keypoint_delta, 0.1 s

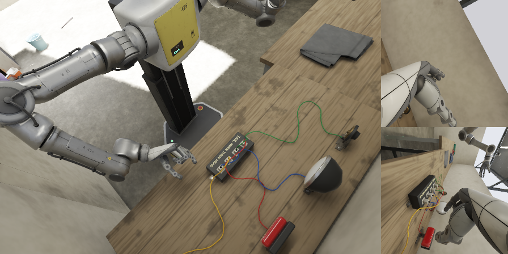R -139 712 234, 64 49 -59, 71 -8 70, 39, tips 12 13 134, 16 88 136, 7 47 80, -11 44 71. L 368 381 642, 1 -16 -99, -99 -12 1, 104, tips 9 10 133, 25 -112 135, 6 -113 135, -11 -113 131. Camera 1728, -15 86 49, 99 17 0

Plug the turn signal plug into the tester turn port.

R499501499502497502496498495t500500500i500500500m500500500r500500500 L499500500499499501499499500
